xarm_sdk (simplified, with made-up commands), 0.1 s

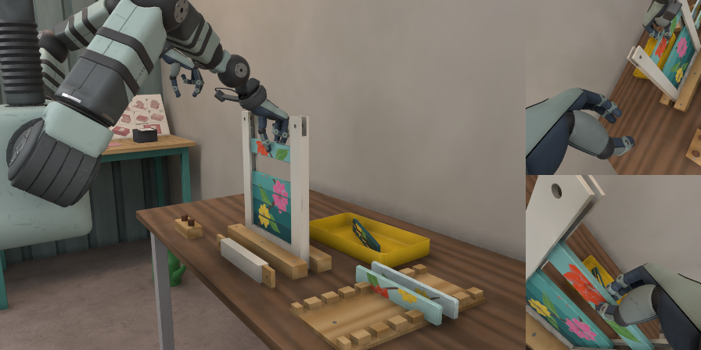R 556 5 262, 2 -1 -100, 100 1 2, 6, tips 13 28 105, 20 47 106, 5 47 106, -8 36 48. L 446 270 385, -1 0 -100, -94 34 1, 30, tips 13 -18 104, 20 -61 105, 5 -61 105, -8 -34 55. Base. Camera 20 -910 422, 47 86 -21, 87 -49 -3
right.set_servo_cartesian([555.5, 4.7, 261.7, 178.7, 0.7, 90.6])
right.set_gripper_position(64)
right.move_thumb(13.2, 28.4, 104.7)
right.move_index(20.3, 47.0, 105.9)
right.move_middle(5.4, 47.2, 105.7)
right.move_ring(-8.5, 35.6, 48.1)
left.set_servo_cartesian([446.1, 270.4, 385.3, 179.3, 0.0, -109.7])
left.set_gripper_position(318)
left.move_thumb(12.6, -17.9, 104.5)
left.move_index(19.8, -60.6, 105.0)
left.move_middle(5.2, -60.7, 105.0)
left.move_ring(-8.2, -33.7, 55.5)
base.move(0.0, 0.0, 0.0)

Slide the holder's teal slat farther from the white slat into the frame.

right.set_servo_cartesian([555.8, 4.6, 225.0, 178.7, 0.8, 90.6])
right.set_gripper_position(0)
right.move_thumb(14.5, 36.8, 102.4)
right.move_index(19.3, 42.6, 104.5)
right.move_middle(5.1, 44.0, 104.2)
right.move_ring(-8.4, 35.7, 48.0)
left.set_servo_cartesian([446.2, 270.4, 385.3, 179.3, 0.0, -109.7])
left.set_gripper_position(319)
left.move_thumb(12.8, -17.3, 104.1)
left.move_middle(5.2, -60.8, 104.9)
left.move_ring(-8.1, -33.7, 55.6)
